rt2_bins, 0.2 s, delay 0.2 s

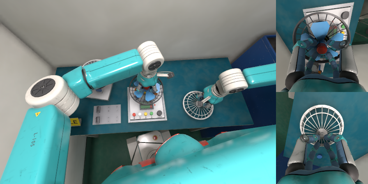R 267 -272 82, 0 0 -100, 88 -47 0, 19, tips 0 -16 123, 16 0 123, 0 16 123, -16 0 123. L 395 -8 161, 0 0 -100, -90 -43 0, 40, tips 0 27 123, 26 0 123, 0 -26 123, -26 0 123. Base. Camera 168 91 694, 37 -9 -93, -29 -96 -2

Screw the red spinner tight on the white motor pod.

0 128 128 128 128 128 128 216 128 128 128 128 128 128 128 128 128 128 128 128 128 128 128 128 127 200 197 128 122 128 122 128 128 128 133 128 134 128 128 128 128 128
